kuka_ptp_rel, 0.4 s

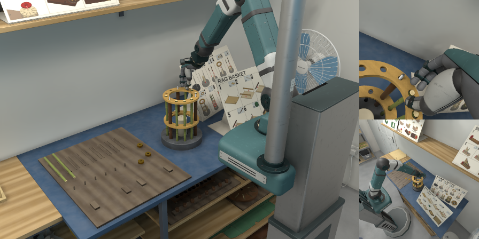R joints 12 27 113 4 12, 612 -92 1095, 3 12 -99, 93 -36 -2, 21, tips 15 29 124, 24 65 125, 7 65 126. Torso joints 778. Base. Camera -541 906 1764, 67 -56 -48, -65 -76 -2

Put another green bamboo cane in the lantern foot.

PTP_REL {A1 -0.01, A2 -1.42, A3 -0.22, A4 1.62, A5 0.01}
GRIP(20.2)
